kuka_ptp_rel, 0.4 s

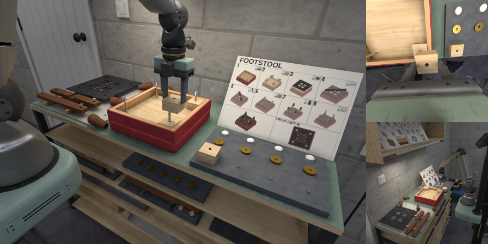R joints 11 15 -18 119 6 47 -33, 416 -191 197, 0 -1 -100, 0 -100 1, 55. Torso joints 511. Base. Camera -94 -504 457, 76 41 -51, 49 -87 2

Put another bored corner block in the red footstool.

PTP_REL {A1 -9.64, A2 -4.57, A3 3.54, A4 4.20, A5 -2.79, A6 -0.07, A7 14.74}
GRIP(45.2)
